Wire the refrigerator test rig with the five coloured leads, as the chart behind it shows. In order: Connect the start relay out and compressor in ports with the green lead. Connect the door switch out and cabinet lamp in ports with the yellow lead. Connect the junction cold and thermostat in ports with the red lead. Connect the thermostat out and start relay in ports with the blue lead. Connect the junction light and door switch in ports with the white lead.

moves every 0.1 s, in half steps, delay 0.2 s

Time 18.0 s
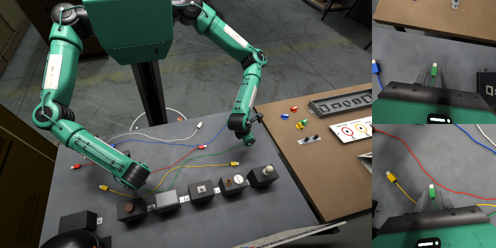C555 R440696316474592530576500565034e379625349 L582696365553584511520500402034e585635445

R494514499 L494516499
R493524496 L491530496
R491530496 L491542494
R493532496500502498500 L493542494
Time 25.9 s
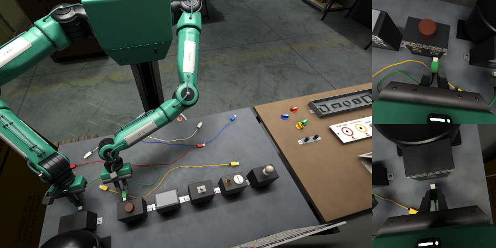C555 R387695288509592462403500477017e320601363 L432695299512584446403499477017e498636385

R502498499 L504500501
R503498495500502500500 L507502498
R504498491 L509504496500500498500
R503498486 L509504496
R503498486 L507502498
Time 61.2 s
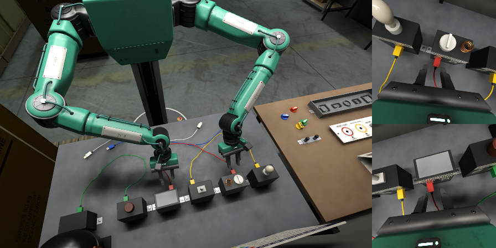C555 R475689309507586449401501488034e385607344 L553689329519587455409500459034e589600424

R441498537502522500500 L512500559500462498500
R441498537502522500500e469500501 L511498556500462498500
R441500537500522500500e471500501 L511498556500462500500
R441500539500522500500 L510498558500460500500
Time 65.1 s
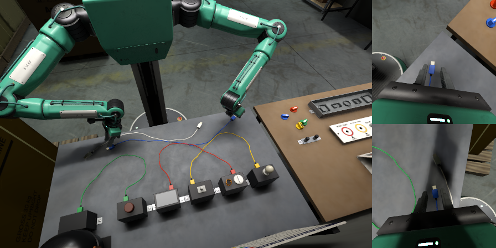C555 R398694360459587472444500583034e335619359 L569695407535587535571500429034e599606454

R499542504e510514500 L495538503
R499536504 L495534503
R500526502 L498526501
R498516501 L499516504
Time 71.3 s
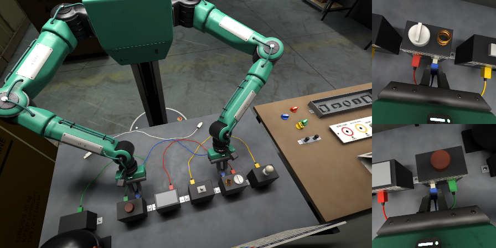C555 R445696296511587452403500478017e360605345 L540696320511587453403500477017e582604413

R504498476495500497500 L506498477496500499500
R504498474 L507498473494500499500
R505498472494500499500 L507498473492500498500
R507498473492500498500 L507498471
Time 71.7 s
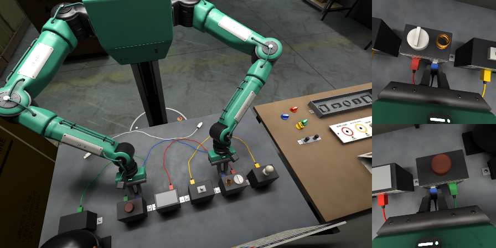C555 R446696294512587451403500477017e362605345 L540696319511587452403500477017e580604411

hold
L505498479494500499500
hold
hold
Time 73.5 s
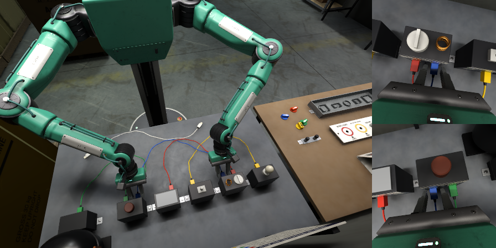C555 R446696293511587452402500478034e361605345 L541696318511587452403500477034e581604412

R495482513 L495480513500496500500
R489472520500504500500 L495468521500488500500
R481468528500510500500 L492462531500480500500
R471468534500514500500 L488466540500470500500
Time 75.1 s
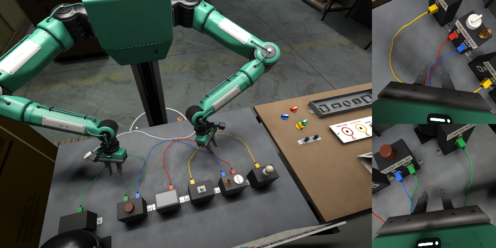C555 R417687317494587450401500513034e337601353 L532688349544587478456500410034e579609411

R453500534500516500500 L486500548500460500500
R453500534500516500500 L486500548500460500500
R453498534500516500500 L487500546502462500500
R453496534500516500500 L488498547500462500500
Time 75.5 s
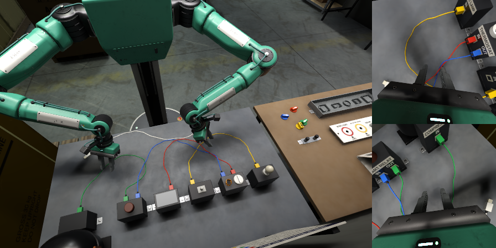C555 R406688324488587451403501525034e330602357 L529688359548587492484500401034e578612410

R453498534500516500500 L488498549500462500500
R453500534502516500500 L486500548500462500500e496510499
R453500534501516502500 L484500548500460500500e495490488
R454498534500516502500 L485500546500460500500e496474483
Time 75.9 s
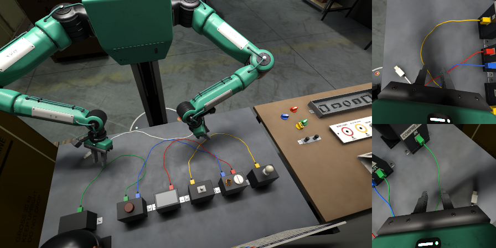C555 R396687331482587454407501537034e322602362 L526688369549587506513500401034e577616411

R453498534500516500500 L487498546500462500500e498468483
R453498534500516500500 L488498549500462500500e500474490
R453498534500516500500 L488498549500460500500e505494503
R454498536500516500500 L486500548500460502500e507508512
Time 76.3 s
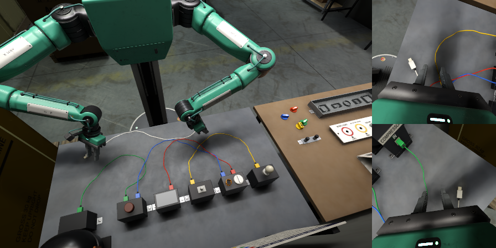C555 R386687338477587456412500547034e315602368 L523688379545587520541500409034e576610408

R454500536500516500500 L486502548501462502500e506518516
R457504533500516500500 L487506544502462500500
R460512529500516502500 L488514540500462500500
R468522523500514502500 L492522533500462500500
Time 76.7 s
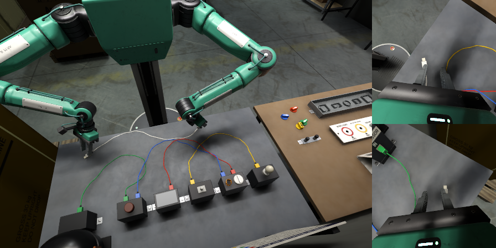C555 R376688345472587459418501558034e308601374 L520689389537587533566500425034e578613411

R479526518500514500500 L494528525500466500500
R489522510 L497524514500478500500
R497518505500504500500 L500518506500488502500
L501510502
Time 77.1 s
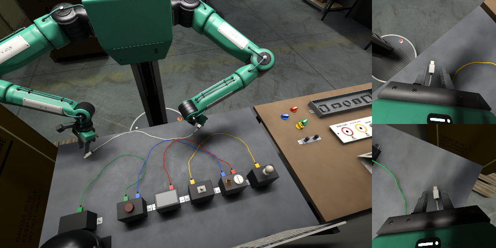C555 R371693349468587462424500565034e307603377 L518694394529587540582500442034e579618415

hold
L500498502
hold
hold
hold
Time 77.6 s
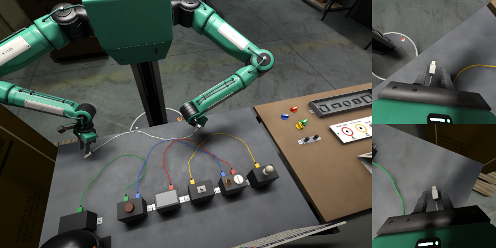C555 R371694349467587462424500565034e307604376 L518695394527587541583501444034e579618416

L501500502
R501498502 L503500503
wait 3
R501510502500502500500 L500510502
R501524502e514508487 L500522502
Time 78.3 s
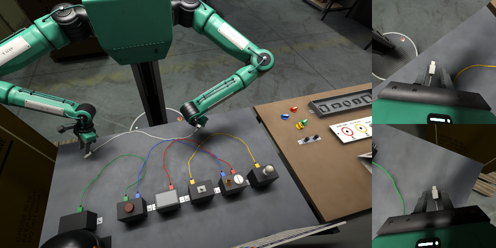C555 R371694349467587462424500565034e308604376 L519695394527587541583501444034e580618416

R501536502 L497534503500498498500
R501538502 L497540503
R501534502500502500500 L497536503
R501526502 L500526502
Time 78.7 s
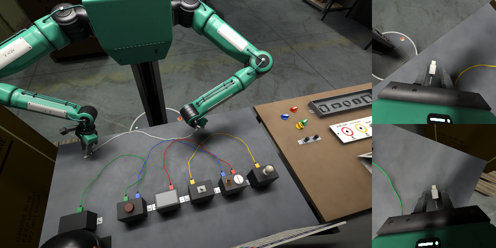C555 R371700349467587462425500566034e310607374 L518701394528587541583500445034e578622416

R501516504 L500516502
R500506502 L501508502
hold
hold
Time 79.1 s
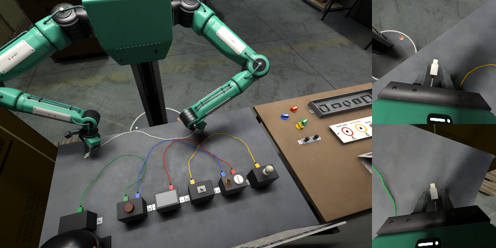C555 R371705349467587463425500567034e312609373 L518706394528587541583500445034e577624416

R501498502500500500466 L500498502498500500466
hold
hold
hold
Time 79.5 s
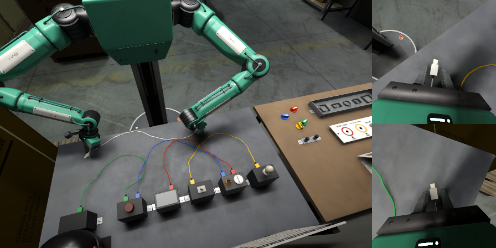C555 R371706349467587463425500567018e312609373 L518706394528587541583499445020e577624416

hold
hold
R500480502 L502480500e503484495
R500458500500498500500 L500456500500504500500
R507434498500494500500 L499434496500512500500
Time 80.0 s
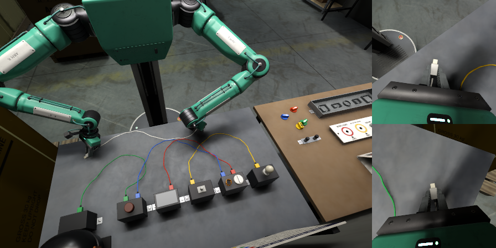C555 R371704349467587463425500567017e311609374 L518705394528587541583499445017e577623415

R516422496500492500500 L500422490500522500500
R532430489498488500500 L501428480502530500500
R544448482500484502500 L499446469502536500500e487454462
R555472477500484502500e536492462 L498472458500538500500e479450452
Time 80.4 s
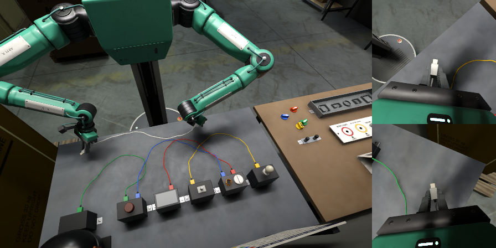C555 R375690348470587461421501562017e309603374 L518690391533587536574500433017e578615413

R560490476500484500500e545500458 L499490454500538500500e475464459
R562498476500484500500e545504460 L499498454500540498500
R561498478498484500500e546506462 L498498456498540500500
R563498479498484500500 L498498456498540500500
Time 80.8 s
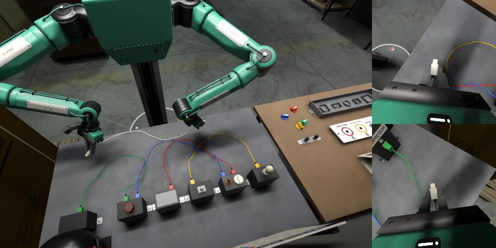C555 R387686342474587457415500552017e317602366 L518687382542587526552500414017e574608404

R563498477500484500500 L499500454500538500500
R562498476500484500500 L499500454500538500500
R560498476500484498500 L498498456500538500500
R562498476499482498500 L498498456500540500500
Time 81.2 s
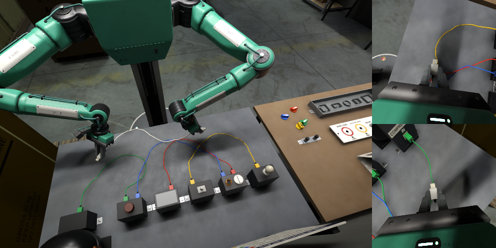C555 R400687336479587454409500541017e327604359 L517687372548587512525500403017e570605400

R563498479498482500500 L497498454500540500500
R561498478500484500500 L499498454500540500500
R562498476500484500500 L499498454498538500500
R563498477500484500500 L498498456498538500500
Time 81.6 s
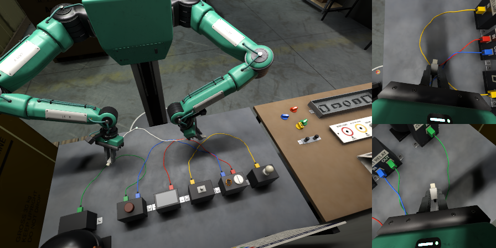C555 R414687331485587452404500530017e337604354 L517687361549587498495500400017e568602397

R562498476500484500500 L496498456500540500500
R559498478500484500500e550494480 L497500456500540500500
R561498478498484500500 L497498454500540500500e502494500
R562496476498484500500 L499498454500538500500e502494500
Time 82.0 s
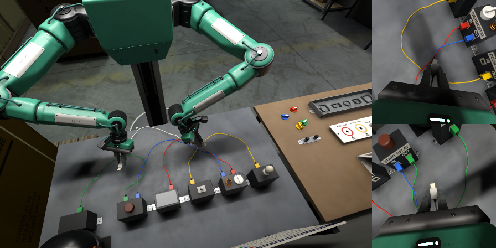C555 R427687325491587451402500518017e347604349 L517687351547587483466500406017e567599396

R562496476500484500500 L498500456500538502500
R561498478500482500500 L496498456500540502500
R561498478500482500500 L497498456500540500500
R561498478500484498500 L497498456500538500500
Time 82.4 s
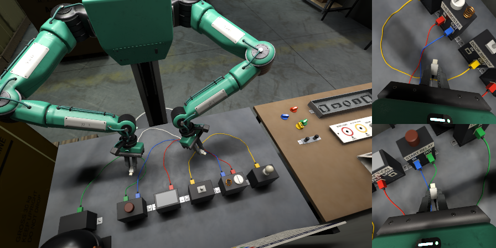C555 R440687319497587450400500506017e357604346 L516687341539587471440500420017e568597396

R560498476499484498500 L496498456498538500500
R560498476498484500500 L499498454498540500500
R561500478500484500500 L498500456500540500500
R560506476500484500500 L499506454500538500500
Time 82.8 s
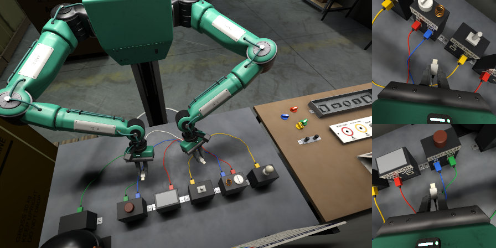C555 R454687314503586450400500493017e367604344 L516688331529587460419500441017e568595396

R554516474500484500500 L499516454500538500500
R544526474500484500500 L498526458500536500500
R531532477499486498500 L499532469500532500500e491508494
R516528485499490498500 L501530480500524500500
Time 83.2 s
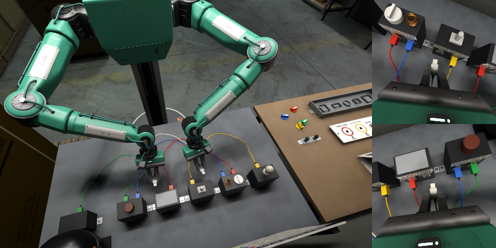C555 R465691308509587451402500482017e376606343 L516691321517587454406500466017e568595396

R504522491 L500522490500514500500
R500512498500498500500 L499512498
hold
hold
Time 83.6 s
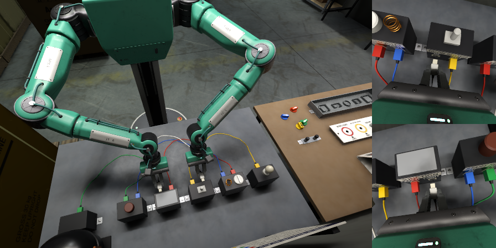C555 R468696305512587451403500477017e378609344 L516697317511587452403500477017e567596395

hold
hold
hold
R496498501
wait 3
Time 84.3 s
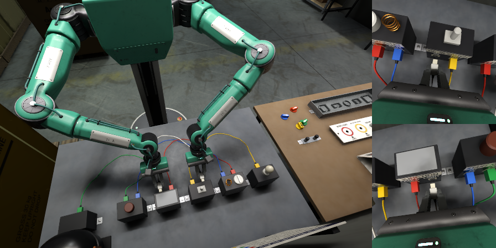C555 R467696305512587451403500477017e378609344 L516697317511587452403500477017e567596395

R500496498 L500498500
R501496494500502500500 L503498497
R502496490 L504498493
R503498488 L502498492498498500500
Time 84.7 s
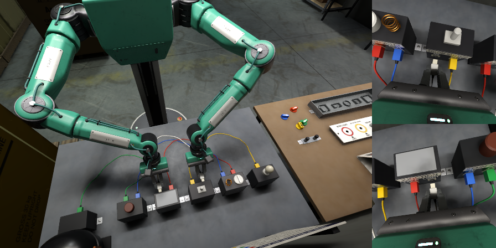C555 R468696304511587451403500478017e379609344 L516697317511587452403500477017e567596395

R503498488 L502498490
R501498488 L502498490
R501498486498500500500 L503496486
R504498483 L504498484498500500500
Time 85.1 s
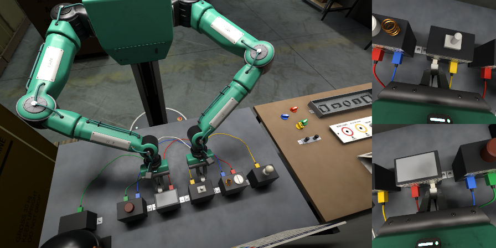C555 R468696301511587452402500478017e380609344 L517697314512587452403500476017e566597395

R506498477496500499500 L506498477496500499500
R506498475494500499500 L506498475494500499500
R507498473492500498500 L507498473
R506498475 L506498475494500499500
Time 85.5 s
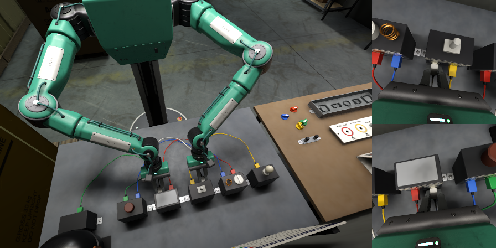C555 R469696299511586451402500478017e381610344 L517697312512587451403500476017e565597394

hold
hold
R503498486496500499500 L503498486496500499500
R501498494498500500500 L501498496498500500500
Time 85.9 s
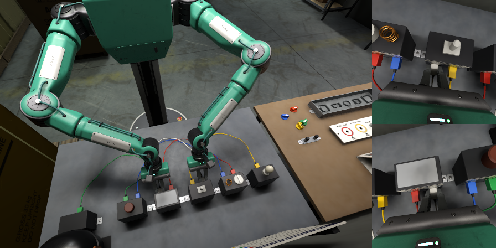C555 R469696299511586451402500478017e382610344 L518697312512587451403500476017e564598394

R500498500 L500498500500500500500
R500498502500502498500 L499498504
R500498502 L499498504500500500500
hold
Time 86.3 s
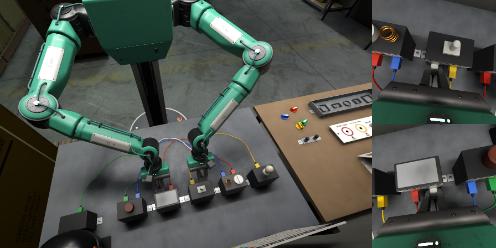C555 R469696299511587451402500478017e381609344 L518697312512587452403500476017e565597394

R500498502498500500500
hold
hold
R500498502500500500517 L499498504500500500517
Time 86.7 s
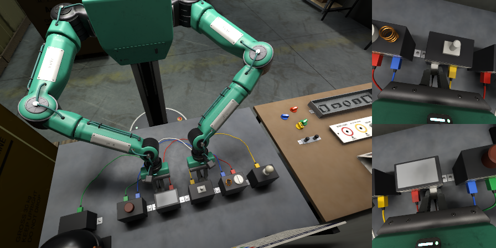C555 R469696299511587451402500478017e381609344 L518697312512587452403500476017e565597394

hold
hold
hold
hold
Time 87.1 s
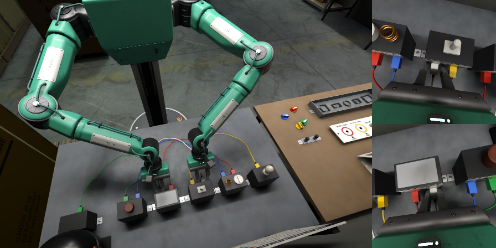C555 R469696299511587451402500478017e381609344 L518697312512587452403500476034e565597394

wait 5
L498498501
hold
hold
hold
R496490507 L498488508
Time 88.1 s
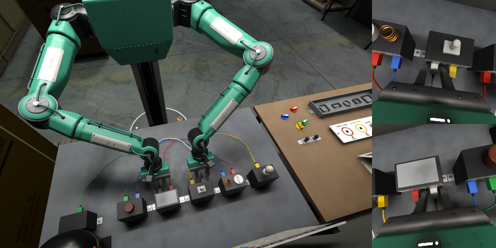C555 R469696299511587451402500478034e381609344 L517697312512587452403500476034e565597394

R495480513 L497478514
R485470527e483480496 L499468529
R473466541e472476495 L503462548
R456466559 L509462570
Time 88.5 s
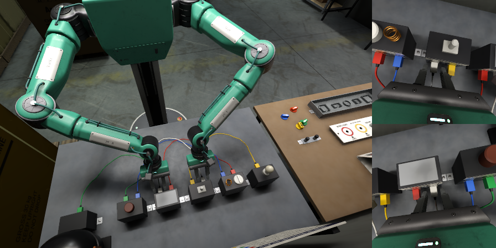C555 R468692302511587451402500478034e378607344 L517693315512587452403500476034e568595396

R441472572 L515470588e547480545
R431482580 L521482600e549486551
R426490581 L524490603e548490555
R422494584 L526494603
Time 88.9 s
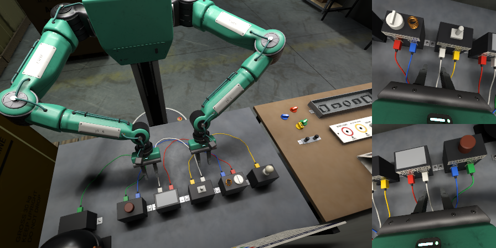C555 R456686316511586451402500478034e366603344 L520686333512587452403500476034e578590406

R422492582 L526492603
R424494584 L525492605500500500500
R426492583 L524492603e548512582
R432494574 L522494594e543522585
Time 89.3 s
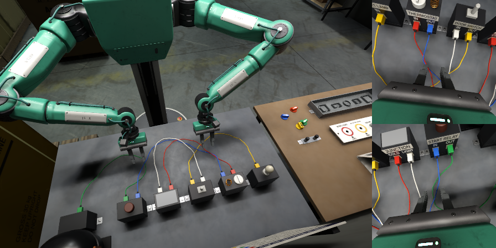C555 R440685334511586451402500478034e350603348 L526685355511587452403500476034e589589421

R439496563 L521496581e531518574
R458496545 L515496557
R474498529 L508498535
R488500514 L502500515
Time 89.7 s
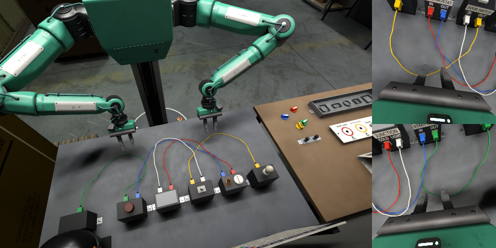C555 R428684348511586451402500478034e339603352 L530684373511587452403500476034e596593437

hold
hold
hold
R498498501
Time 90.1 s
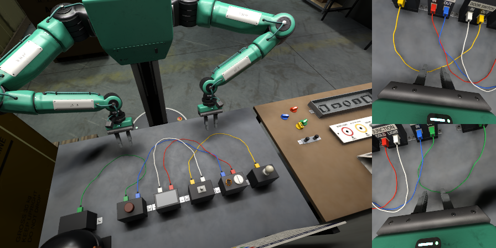C555 R426684349511586451402500478034e338603353 L531684374511587452403500476034e597593438

hold
hold
hold
L500498502
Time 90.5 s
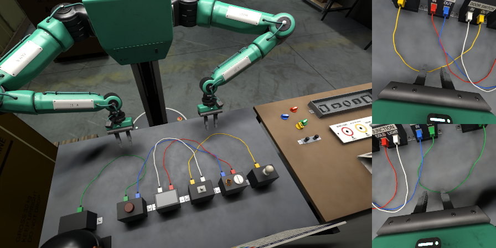C555 R426684349511586451402500478034e338603353 L531684374511587452403500476034e597593438

hold
hold
hold
hold
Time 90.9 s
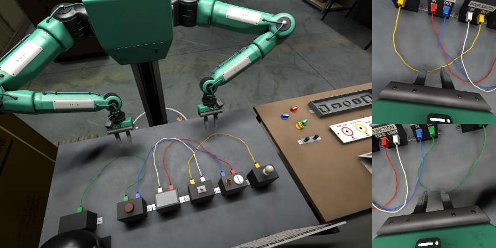C555 R426684349511586451402500478034e338603353 L531684374511587452403500476034e597593439

done
